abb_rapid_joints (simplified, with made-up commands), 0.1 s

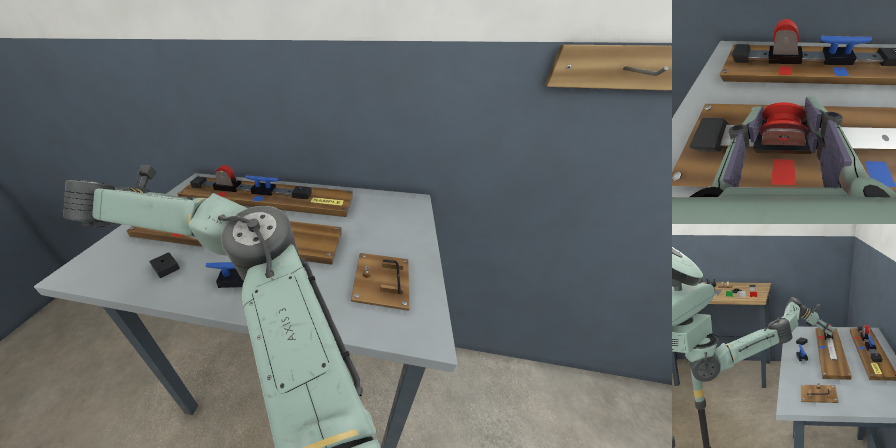R joints -38 101 -97 60 -134 86 88, 671 649 78, 82 17 -54, 20 -98 1, 52. Torso joints 582. Base. Camera 237 33 468, 75 31 -58, 38 -93 0
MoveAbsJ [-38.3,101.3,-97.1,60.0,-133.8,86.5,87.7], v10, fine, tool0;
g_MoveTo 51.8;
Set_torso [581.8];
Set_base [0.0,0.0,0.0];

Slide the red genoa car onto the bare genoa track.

MoveAbsJ [-38.5,101.2,-97.0,59.4,-133.4,86.3,87.2], v30, fine, tool0;
g_MoveTo 69.0;
Set_base [-0.3,0.2,0.0];
